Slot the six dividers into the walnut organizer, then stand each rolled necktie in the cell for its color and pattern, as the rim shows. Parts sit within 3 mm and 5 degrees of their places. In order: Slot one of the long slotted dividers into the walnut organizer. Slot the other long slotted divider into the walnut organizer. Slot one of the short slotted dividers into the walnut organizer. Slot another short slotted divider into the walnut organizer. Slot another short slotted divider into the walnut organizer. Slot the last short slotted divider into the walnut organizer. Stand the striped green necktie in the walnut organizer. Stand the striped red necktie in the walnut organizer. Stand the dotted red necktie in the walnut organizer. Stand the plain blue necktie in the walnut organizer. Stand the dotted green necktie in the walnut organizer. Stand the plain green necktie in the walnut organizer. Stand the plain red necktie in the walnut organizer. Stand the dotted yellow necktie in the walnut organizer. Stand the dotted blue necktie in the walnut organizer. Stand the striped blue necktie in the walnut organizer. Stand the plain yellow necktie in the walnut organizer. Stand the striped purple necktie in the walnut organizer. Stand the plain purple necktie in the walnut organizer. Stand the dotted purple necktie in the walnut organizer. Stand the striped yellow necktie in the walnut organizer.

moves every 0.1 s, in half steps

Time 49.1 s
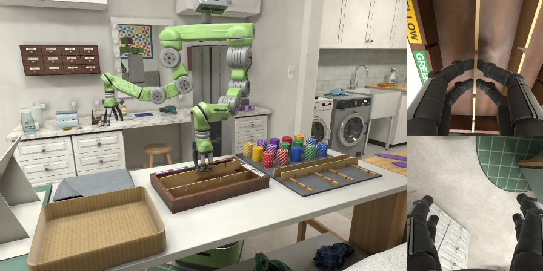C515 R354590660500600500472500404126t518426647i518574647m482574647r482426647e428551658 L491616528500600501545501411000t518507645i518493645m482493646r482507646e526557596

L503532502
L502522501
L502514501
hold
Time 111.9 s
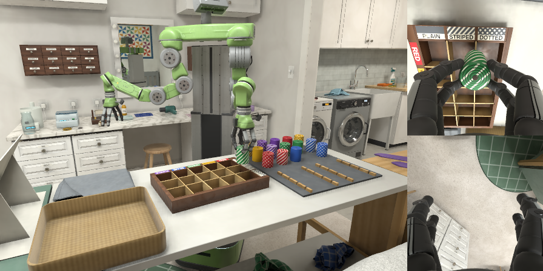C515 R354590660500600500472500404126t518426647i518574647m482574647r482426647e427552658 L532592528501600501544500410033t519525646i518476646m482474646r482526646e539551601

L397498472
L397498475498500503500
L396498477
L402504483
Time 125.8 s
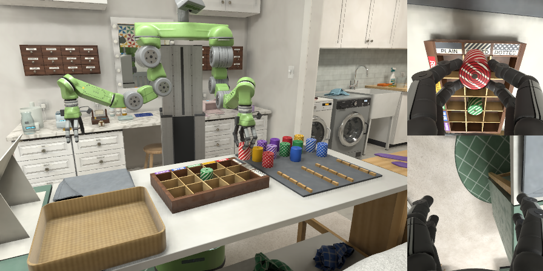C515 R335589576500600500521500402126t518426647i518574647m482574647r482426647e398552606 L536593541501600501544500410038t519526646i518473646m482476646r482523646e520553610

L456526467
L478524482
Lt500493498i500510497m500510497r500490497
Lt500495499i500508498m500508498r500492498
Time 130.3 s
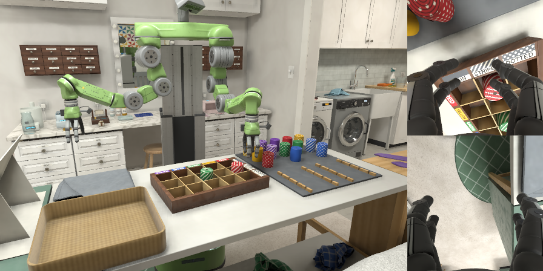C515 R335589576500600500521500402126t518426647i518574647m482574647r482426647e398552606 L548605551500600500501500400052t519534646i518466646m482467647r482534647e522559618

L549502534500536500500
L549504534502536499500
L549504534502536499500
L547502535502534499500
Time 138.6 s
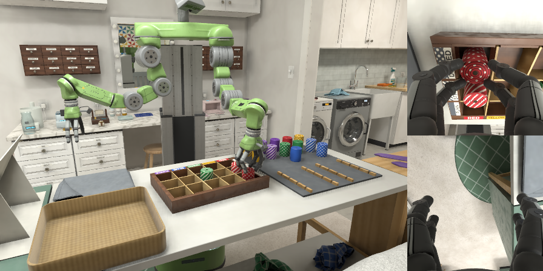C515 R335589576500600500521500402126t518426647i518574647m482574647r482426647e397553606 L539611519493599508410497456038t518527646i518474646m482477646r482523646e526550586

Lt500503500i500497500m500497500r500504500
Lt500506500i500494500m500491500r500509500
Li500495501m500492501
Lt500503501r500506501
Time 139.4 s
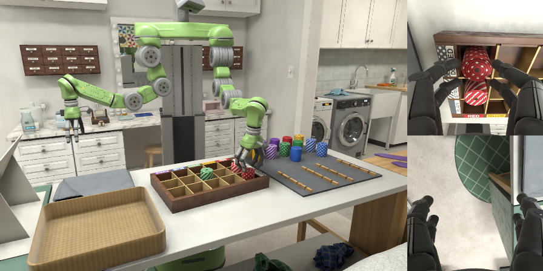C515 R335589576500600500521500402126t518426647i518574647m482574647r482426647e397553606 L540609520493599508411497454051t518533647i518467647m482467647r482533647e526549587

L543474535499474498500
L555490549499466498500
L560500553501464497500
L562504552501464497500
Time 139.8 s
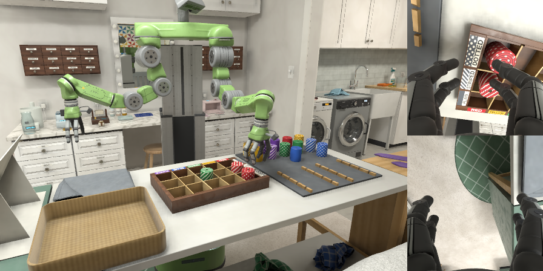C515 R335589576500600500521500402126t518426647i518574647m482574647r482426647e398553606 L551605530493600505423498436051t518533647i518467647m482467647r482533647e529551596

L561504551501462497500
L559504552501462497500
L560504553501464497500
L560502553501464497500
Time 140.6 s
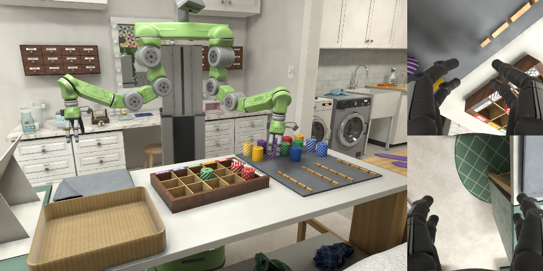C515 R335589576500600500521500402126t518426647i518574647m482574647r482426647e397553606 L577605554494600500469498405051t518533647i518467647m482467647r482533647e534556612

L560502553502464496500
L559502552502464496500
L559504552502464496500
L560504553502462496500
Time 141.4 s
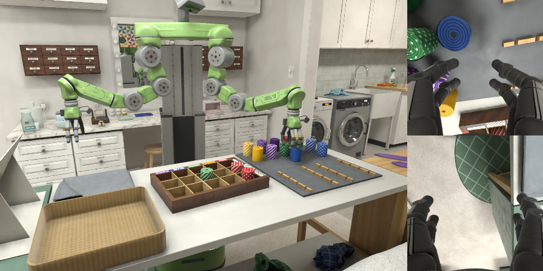C515 R335589576500600500521500402126t518426647i518574647m482574647r482426647e397553606 L602605577499600499519499402051t518533647i518467647m482467647r482533647e540557619

L555502549501466497500
L545504539502472496500
L531504526503480498500
L515504514502490499500
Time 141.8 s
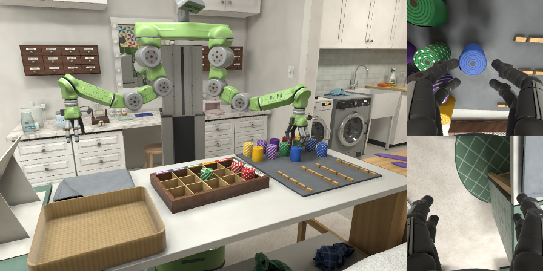C515 R335589576500600500521500402126t518426647i518574647m482574647r482426647e397553606 L614605587500600500542500409051t518533647i518467647m482467647r482533647e545557620

L505504504
hold
hold
hold
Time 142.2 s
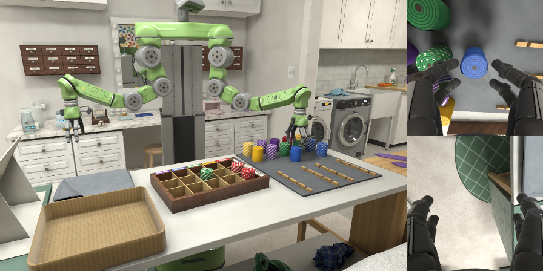C515 R335589576500600500521500402126t518426647i518574647m482574647r482426647e397553606 L614605588500600500544500410051t518533647i518467647m482467647r482533647e545557620

hold
L498500497
L496498498
hold
hold
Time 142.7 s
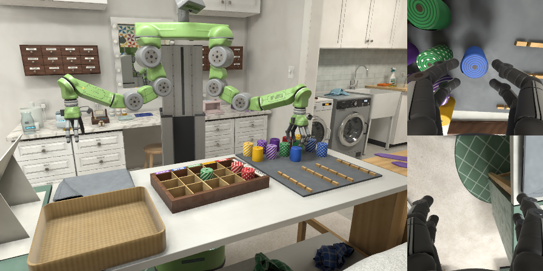C515 R335589576500600500521500402126t518426647i518574647m482574647r482426647e397553606 L614605588500600500544500410051t518533647i518467647m482467647r482533647e545557620

L499502498
hold
L499514498
L498534497
L498542497
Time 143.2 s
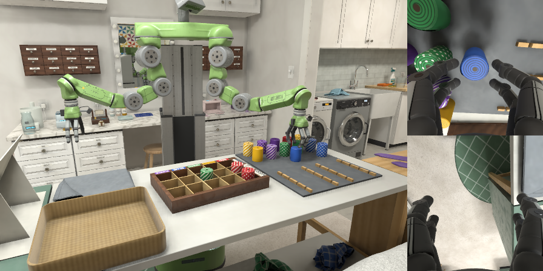C515 R335589576500600500521500402126t518426647i518574647m482574647r482426647e397553606 L614608588500600500544500410051t518533647i518467647m482467647r482533647e545558621

L498538497
L499526498
L497514499
hold
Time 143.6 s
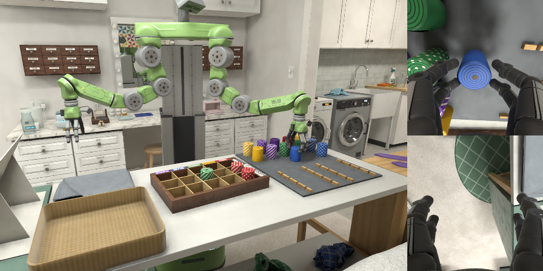C515 R335589576500600500521500402126t518426647i518574647m482574647r482426647e397553606 L614614588500600500544500410051t518533647i518467647m482467647r482533647e545561621

hold
L498500497
hold
Lt500497500i500503500m500503500r500497500
Lt500495500i500505500m500505500r500495500
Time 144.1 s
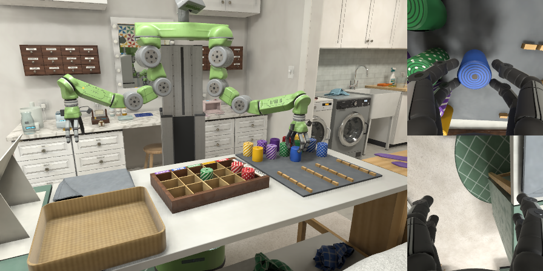C515 R335589576500600500521500402126t518426647i518574647m482574647r482426647e397553606 L614614588500600500544500410050t518533647i518467647m482467647r482533647e545561621

Lt500495500i500505500m500505500r500495500
Lt500494500i500505500m500505500r500494500
Lt500494500i500505500m500505500r500494500
Lt500499500i500505500m500501500r500499500
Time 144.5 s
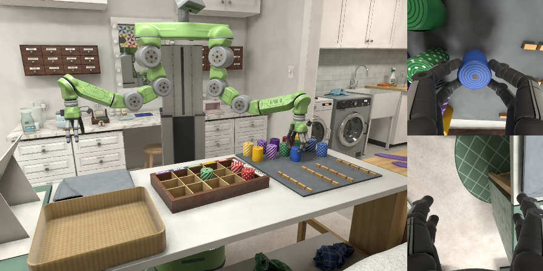C515 R335589576500600500521500402126t518426647i518574647m482574647r482426647e397553606 L614613588500600500544500410039t518527647i518472647m482471647r482528647e545561621

Lt500497499i500505499m500505499r500495499
Lt500493498i500510497m500511497r500490497
Lt500489496i500514495m500516495r500484495
Li500514496
L498498497m500514496
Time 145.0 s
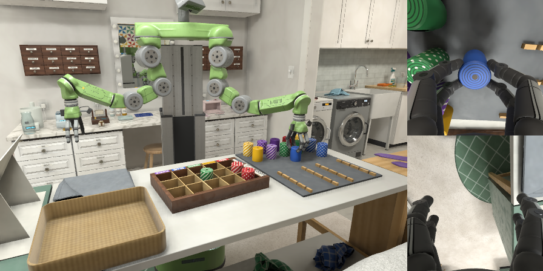C515 R335589576500600500521500402126t518426647i518574647m482574647r482426647e397553606 L614614588500600500544500410035t518525646i518474646m482474646r482526646e545561621

L498476497t500491498
L496448498
L493420495
L480408489
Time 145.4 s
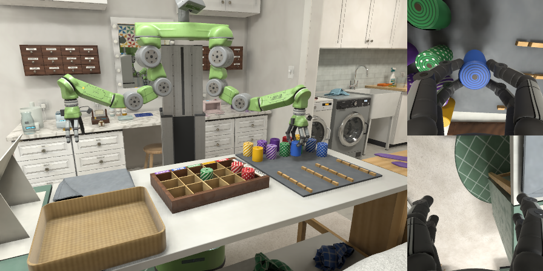C515 R335589576500600500521500402126t518426647i518574647m482574647r482426647e397553606 L614604588500600500544499410034t518524646i518475646m482474646r482525646e545557621

L451424470
L422454455
L405482446
L399496443
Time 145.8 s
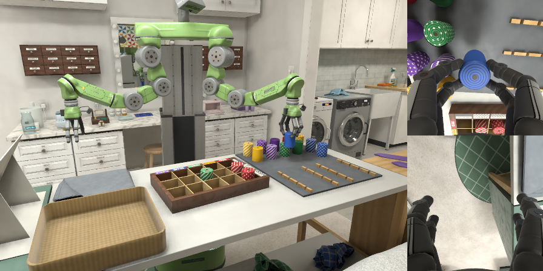C515 R335589576500600500521500402126t518426647i518574647m482574647r482426647e397553606 L600592580501600500544499410033t518524646i518475646m482474646r482525646e538553620

L397502444501498502500
L398504445
L399504447
L397504448
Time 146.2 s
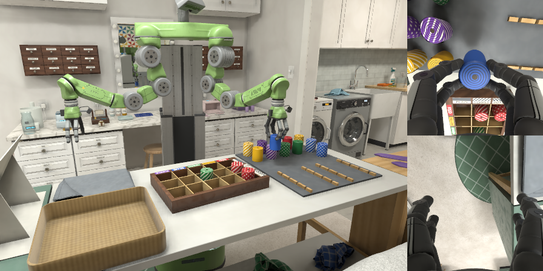C515 R335589576500600500521500402126t518426647i518574647m482574647r482426647e397553606 L579592570501600500544499410033t518524646i518475646m482474646r482525646e529554621

L395504449
L395504449
L395506449
L396504451
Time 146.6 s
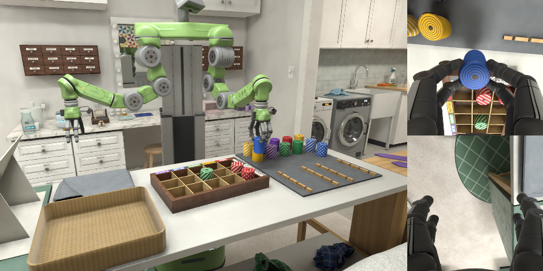C515 R335589576500600500521500402126t518426647i518574647m482574647r482426647e397553606 L557592559501600500544500410033t518524646i518475646m482474646r482525646e523556621

L395504452
L393504453
L394504454
L394504454
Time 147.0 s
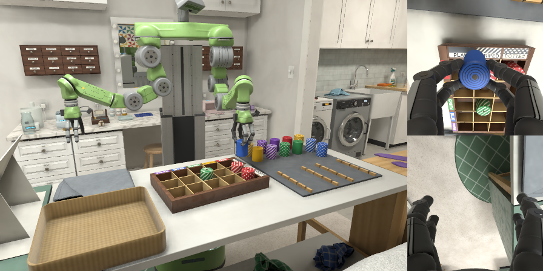C515 R335589576500600500521500402126t518426647i518574647m482574647r482426647e397553606 L535592550501600500544500410033t518524646i518475646m482474646r482525646e519557618

L395504456
L393504457
L393504457
L393504457
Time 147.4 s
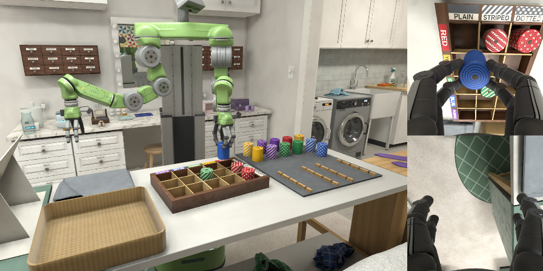C515 R335589576500600500521500402126t518426647i518574647m482574647r482426647e398553606 L512592542501600500544500410033t518524646i518475646m482474646r482525646e514557610

L392504460
L392504460
L391506461
L391508463
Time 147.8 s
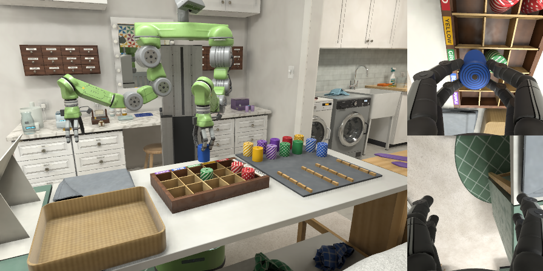C515 R335589576500600500521500402126t518426647i518574647m482574647r482426647e398553606 L490592535501600500544500410033t518524646i518475646m482474646r482525646e506557600

L395512465
L405518466
L433524476
L463528484
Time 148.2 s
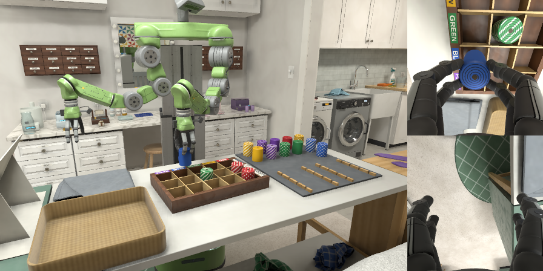C515 R335589576500600500521500402126t518426647i518574647m482574647r482426647e398553606 L471594529501600501544500410033t518524646i518475646m482474646r482525646e497558592

L483520491
hold
hold
L499508494
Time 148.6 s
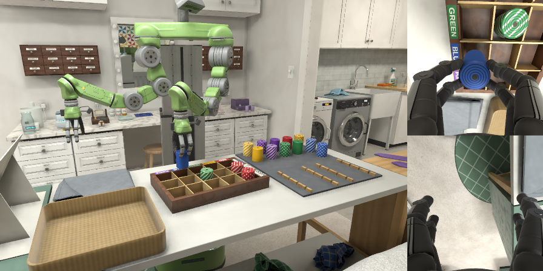C515 R335589576500600500521500402126t518426647i518574647m482574647r482426647e398553606 L469596529500600500544500410033t518524646i518475646m482474646r482525646e497559592

hold
hold
hold
hold
L497508495
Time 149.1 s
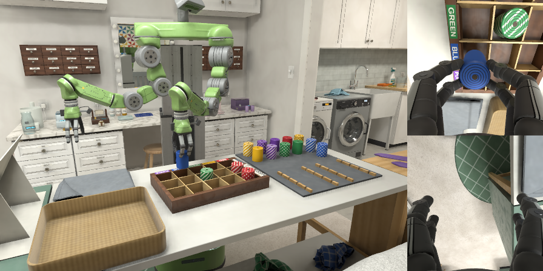C515 R335589576500600500521500402126t518426647i518574647m482574647r482426647e398553606 L469596529500600500544500410033t518524646i518475646m482474646r482525646e497559592

hold
hold
hold
L496534493
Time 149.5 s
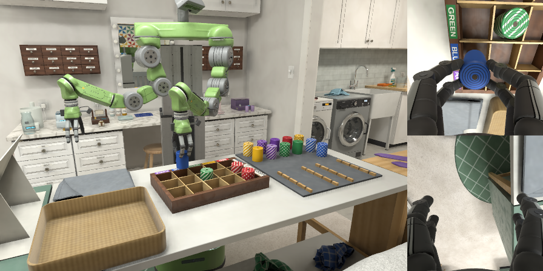C515 R335589576500600500521500402126t518426647i518574647m482574647r482426647e398553606 L469596529500600500544500410033t518524646i518475646m482474646r482525646e497559592

L499560494e515526526
L500578496
L498580497
L497564495
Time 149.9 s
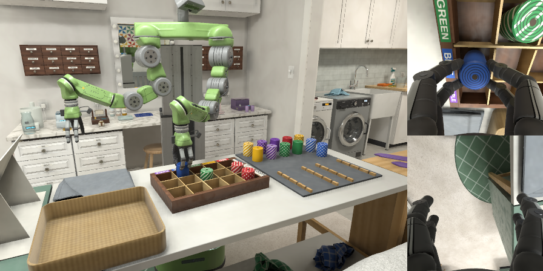C515 R335589576500600500521500402126t518426647i518574647m482574647r482426647e398553606 L469612528500600500544500410033t518524646i518475646m482474646r482525646e498564594

L497542495
L497522495
hold
hold
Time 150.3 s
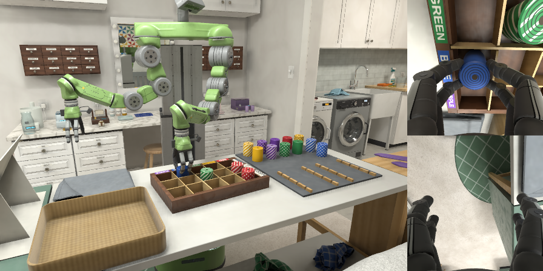C515 R335589576500600500521500402126t518426647i518574647m482574647r482426647e398553606 L469614528500600500544500410033t518524646i518475646m482474646r482525646e498565595

hold
L497506495
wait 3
L498504497
hold
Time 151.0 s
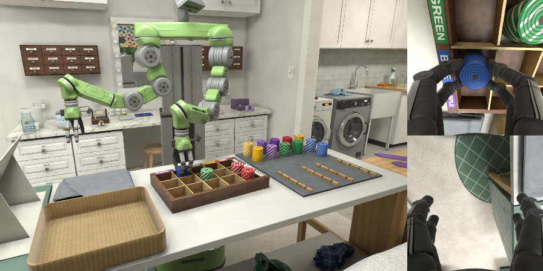C515 R335589576500600500521500402126t518426647i518574647m482574647r482426647e398553606 L469614528500600500544500410033t518524646i518475646m482474646r482525646e498565595

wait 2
Lm500512497r500489497
L497506495t500496499i500506499m500506499r500494499
Lt500501500i500500501m500500501r500500501
Li500499500m500499500r500501500
Lt500502500i500499500m500499500r500501500
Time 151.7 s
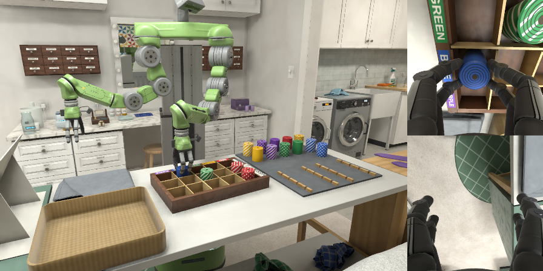C515 R335589576500600500521500402126t518426647i518574647m482574647r482426647e398553606 L469614528500600500544500410037t518526646i518473647m482472647r482527647e498565594

Lt500502500i500498499m500498499r500502499
Lt500503500i500497500m500497500r500503500
Lt500507500i500493500m500493500r500507500
Lr500505500
Lt500504500i500496500m500497500
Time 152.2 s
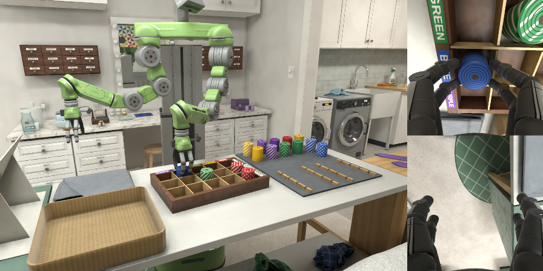C515 R335589576500600500521500402126t518426647i518574647m482574647r482426647e398553606 L469614528500600500544500410049t518532646i518467646m482467646r482532646e498565595

Li500499500r500501500
L498490497m500501500
L499468498
L524460498
